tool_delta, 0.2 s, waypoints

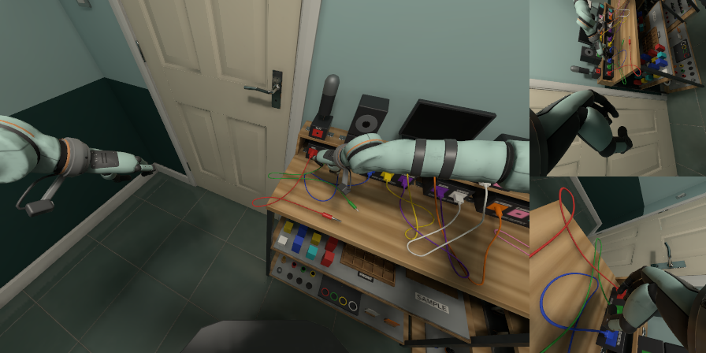R 196 449 428, 32 90 31, -71 1 70, 13, tips 14 21 91, 14 57 92, 5 36 63. L -292 339 298, -17 90 40, -93 -1 -37, 10, tips 14 -23 90, 15 -56 91, 6 -37 62. Base. Head 0 41. Camera 1365, 0 75 66, 100 0 0

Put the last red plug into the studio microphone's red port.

R511487491512500523500t500500500i500500500m500500500 L500500500500500500501t500500500i500500500m500500500 B500500500
